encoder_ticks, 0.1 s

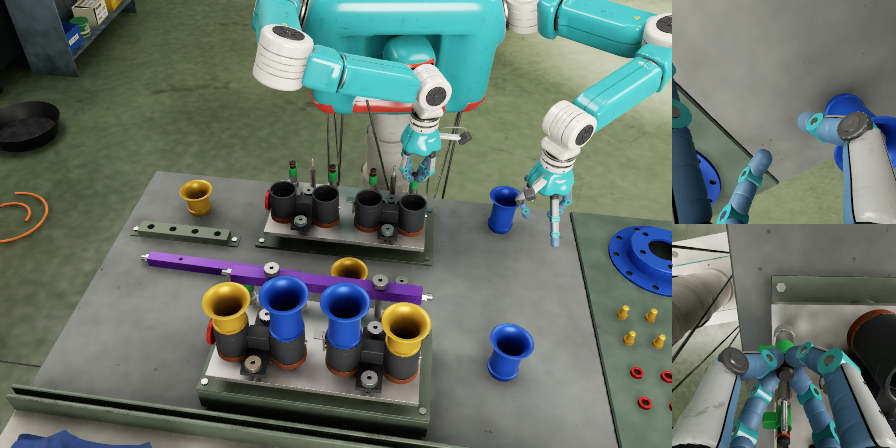R joints 99 21 -89 106 -86 74 -22, 323 16 113, 1 -3 -100, 58 -81 2, 9, tips 0 -9 122, 10 0 123, 0 13 123, -12 0 123. L joints 82 62 -84 106 -87 77 -30, 450 251 111, -1 0 -100, 0 -100 0, 34, tips 0 24 123, 96 0 109, 0 -23 123, -96 0 109. Torso joints 433. Base. Camera 1316 -193 916, -72 3 -69, 3 100 0
3179,2290,1037,3257,1071,2892,1794,9,0,-9,122,10,0,123,0,13,123,-12,0,123,2981,2758,1098,3253,1053,2924,1702,34,0,24,123,96,0,109,0,-23,123,-96,0,109,433,0,0,2048

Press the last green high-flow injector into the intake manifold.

3178,2289,1036,3257,1071,2892,1793,13,0,-12,121,13,0,122,0,15,122,-16,0,122,2981,2758,1098,3253,1053,2924,1702,34,0,24,123,96,0,109,0,-23,123,-95,0,109,433,0,0,2048
